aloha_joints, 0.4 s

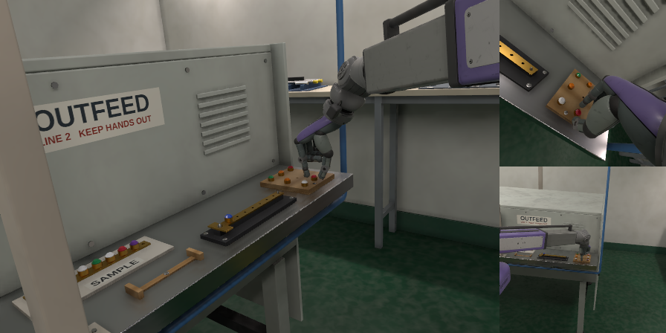R joints 42 81 203 27 -57 -51, 655 -438 30, -4 0 -100, 100 -1 -4, 8, tips 15 29 122, 15 66 123, 6 36 87, -8 31 78, -18 32 70. Torso joints 622. Base. Camera 245 286 294, 61 -74 -28, -79 -61 -9
[0.733, 1.416, 0.203, 0.467, -0.992, -0.897, 0.08, 0.015, 0.029, 0.122, 0.015, 0.066, 0.123, 0.006, 0.036, 0.087, -0.008, 0.031, 0.078, -0.018, 0.032, 0.070, 0.622, 0.000, 0.000, 0.000]

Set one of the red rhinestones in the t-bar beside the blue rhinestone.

[0.735, 1.412, 0.201, 0.468, -0.989, -0.901, 0.06, 0.015, 0.031, 0.122, 0.015, 0.064, 0.123, 0.006, 0.036, 0.086, -0.008, 0.031, 0.077, -0.018, 0.032, 0.070, 0.622, 0.000, 0.000, 0.001]
